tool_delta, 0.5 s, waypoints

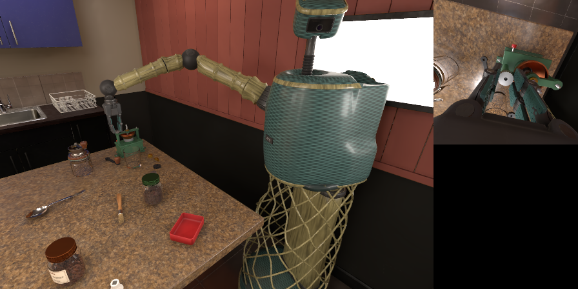R -578 468 1251, 0 100 0, 80 0 60, 27. Base. Camera 637, 0 41 91, 100 0 0

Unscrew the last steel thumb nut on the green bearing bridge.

R501500500500501380473 B500500500
